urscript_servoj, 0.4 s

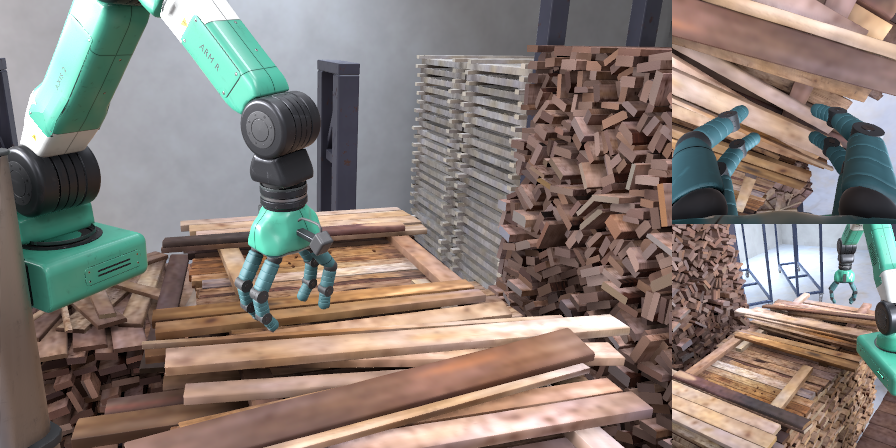R joints 91 31 104 6 46 105, 73 -466 191, 8 2 -100, -94 34 -6, 69, tips 18 -47 147, 18 38 146, -18 38 146, -18 -38 146. Torso joints 861. Camera -522 -881 542, 83 47 -31, 50 -86 2
servoj([1.5843, 0.5452, 1.8136, 0.1076, 0.8112, 1.8322])
rq_move(115)
set_thumb([0.018, -0.047, 0.147])
set_index([0.018, 0.038, 0.146])
set_middle([-0.018, 0.038, 0.146])
set_ring([-0.018, -0.038, 0.146])
set_torso([0.861])

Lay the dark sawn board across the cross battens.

servoj([1.5460, 0.7174, 1.5533, 0.1260, 0.9233, 1.3198])
rq_move(105)
set_thumb([0.018, -0.045, 0.147])
set_index([0.018, 0.045, 0.146])
set_middle([-0.018, 0.045, 0.146])
set_ring([-0.018, -0.045, 0.146])
